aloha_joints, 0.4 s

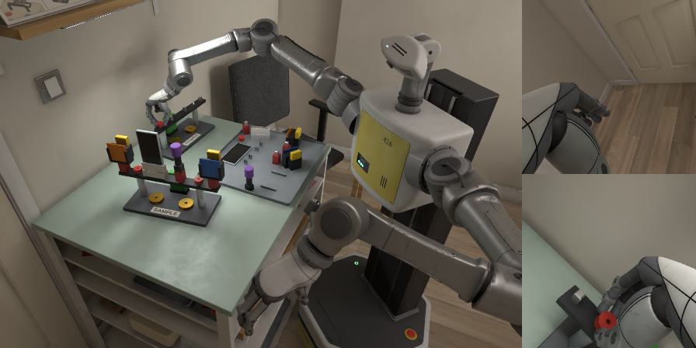R joints 101 88 -119 69 -86 45 -139, 665 -628 138, 0 0 -100, 80 -60 0, 18, tips 16 33 133, 26 66 135, 7 69 135, -11 44 65. L joints 66 86 -48 126 72 -76 60, 604 339 233, 0 0 -100, -100 0 0, 104, tips 9 10 133, 25 -112 135, 6 -113 135, -11 -113 131. Torso joints 625. Base. Camera 785 713 872, -30 -73 -61, -93 38 0
[1.146, 1.500, -0.842, 2.207, 1.263, -1.330, 1.044, 1.00, 0.009, 0.010, 0.133, 0.025, -0.112, 0.135, 0.006, -0.113, 0.135, -0.011, -0.113, 0.131, 1.765, 1.530, -2.077, 1.211, -1.500, 0.779, -2.424, 0.17, 0.016, 0.033, 0.133, 0.026, 0.066, 0.135, 0.007, 0.069, 0.135, -0.011, 0.044, 0.065, 0.625, 0.000, 0.000, 0.000]

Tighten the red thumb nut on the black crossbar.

[1.146, 1.502, -0.841, 2.209, 1.264, -1.329, 1.044, 1.00, 0.009, 0.010, 0.133, 0.025, -0.112, 0.135, 0.006, -0.113, 0.135, -0.011, -0.113, 0.131, 1.823, 1.446, -2.130, 1.193, -1.639, 0.977, -1.987, 0.03, 0.021, 0.075, 0.112, 0.022, 0.046, 0.127, 0.006, 0.046, 0.124, -0.011, 0.045, 0.061, 0.625, 0.000, 0.000, 0.000]
